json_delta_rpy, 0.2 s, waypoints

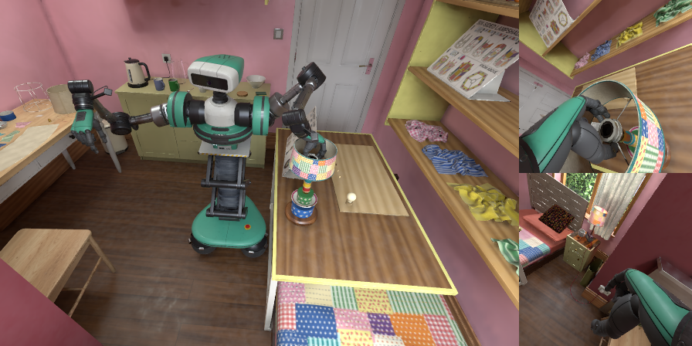R 417 -411 1149, 0 17 -99, 100 10 1, 39, tips 15 10 125, 15 83 126, 6 44 74, -10 40 66, -21 39 59. L 382 424 1124, -1 1 -100, 49 -87 -2, 46, tips 15 -16 125, 24 -78 126, 6 -78 126, -10 -41 65, -21 -39 59. Base. Camera 1189 237 1705, -77 -2 -64, -6 100 3

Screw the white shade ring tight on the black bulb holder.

{"right": {"position": {"x": -0.7, "y": 0.1, "z": 0.0}, "thumb": {"thumb_x": 0.0, "thumb_y": -0.2, "thumb_z": 0.0}, "index": {"index_x": 0.0, "index_y": 0.5, "index_z": 0.0}, "middle": {"middle_x": 0.0, "middle_y": 0.0, "middle_z": 0.1}, "ring": {"ring_x": 0.0, "ring_y": 0.0, "ring_z": 0.1}, "little": {"little_x": 0.5, "little_y": -0.1, "little_z": -0.4}}, "left": {"position": {"x": -1.4, "y": 0.0, "z": 0.0}, "rotation": {"roll": -0.1, "pitch": -0.2, "yaw": 1.2}, "thumb": {"thumb_x": 0.2, "thumb_y": -0.5, "thumb_z": 0.0}, "index": {"index_x": -0.8, "index_y": 0.8, "index_z": -0.2}, "middle": {"middle_x": 0.0, "middle_y": 1.3, "middle_z": -0.1}, "ring": {"ring_x": 0.0, "ring_y": 0.5, "ring_z": 0.5}, "little": {"little_x": 0.3, "little_y": -0.1, "little_z": 0.1}}, "base": {"forward": 0.1, "left": 0.1, "turn_left": 0.0}}
